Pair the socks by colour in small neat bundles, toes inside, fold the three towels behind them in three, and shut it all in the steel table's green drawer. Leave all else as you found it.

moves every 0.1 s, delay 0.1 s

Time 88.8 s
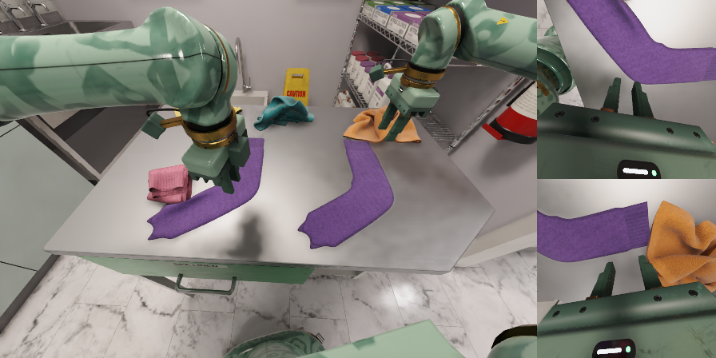C550 R578573349500600500505500600041e617523288 L482571306503600508531491595020e410519282 E488550

R496501504 L529503489498514502500
R495502505 L534504487498517502506
R494504505 L537506486497519501500
R493505506 L537508485497519501505
R493506506 L538510486497519501500
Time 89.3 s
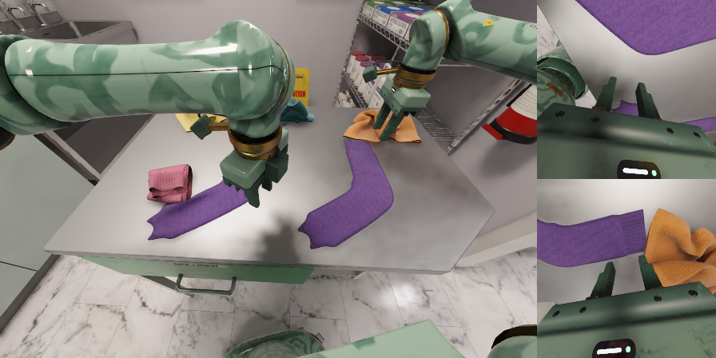C550 R576575352501600500505500600041e615523291 L498573300501600503557497582039e424520287 E488550

R493507506500499501500 L538511486498518501500
R493509506 L538513487499518500500
R493512506 L537514487500518500500
R493514506 L534515489500516500500
R493516505 L531516490500514500500
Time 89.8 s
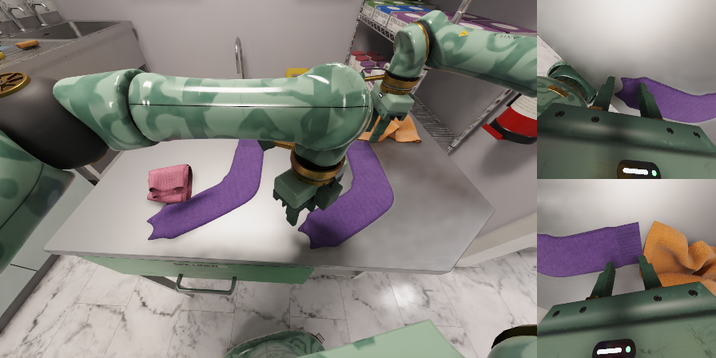C550 R572580355500600500504500600041e612525294 L518580293500600500581500559039e444527290 E488550

R494514504 L525514492500511499500
R495511503 L519511494500508499500
R497506502 L510506496500505499500
hold
hold
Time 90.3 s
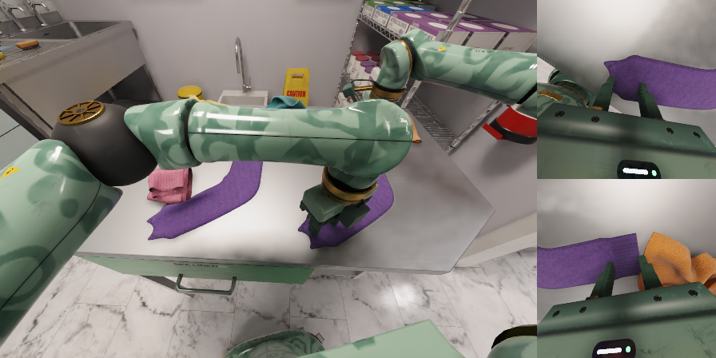C550 R570586357500600500504500600041e610528297 L527586290500600500589500546039e455533290 E488550

hold
hold
R499502498 L500502500
R497505496500501500500 L501505500e502507500
R497507495 L501506501501499500500e502508500
R497506496 L501505500
